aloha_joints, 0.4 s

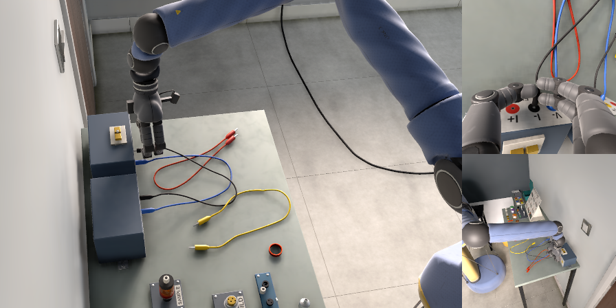R joints -9 109 -8 91 -64 34 13, 587 -774 37, 10 28 -95, 7 95 29, 0, tips 0 -14 159, 15 5 158, -15 10 160. Torso joints 566. Base. Camera 882 181 1248, -31 -55 -77, -90 42 6
[-0.157, 1.908, -0.138, 1.589, -1.117, 0.599, 0.223, 0.00, 0.000, -0.014, 0.159, 0.015, 0.005, 0.158, -0.015, 0.010, 0.160, 0.566, 0.000, 0.000, 0.000]

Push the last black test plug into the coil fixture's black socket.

[-0.181, 1.912, -0.119, 1.578, -1.113, 0.605, 0.230, 0.00, 0.000, 0.003, 0.148, 0.015, -0.005, 0.153, -0.015, -0.006, 0.151, 0.566, 0.000, 0.000, 0.000]
